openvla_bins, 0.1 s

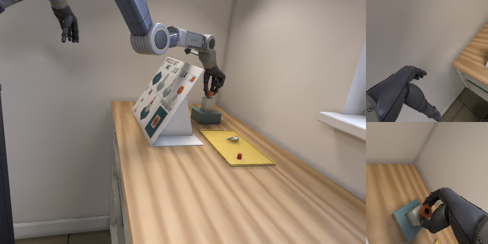R 120 -134 1157, -13 94 30, 65 -15 74, 29, tips 14 25 124, 24 69 126, 6 69 125, -10 40 62, -21 40 55. L -467 -340 1062, -11 95 30, -1 30 -95, 96, tips 15 12 123, 21 -106 124, 4 -106 125, -13 -107 122, -28 -104 102. Base. Camera 1184, 12 -95 -30

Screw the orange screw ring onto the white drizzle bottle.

128 128 128 125 159 139 38 128 128 128 128 128 128 128 128 128 128 128 128 128 128 128 128 128 128 128 128 128 255 128 128 128 128 128 128 128 128 128 128 128 128 128 128 128 128 128 128
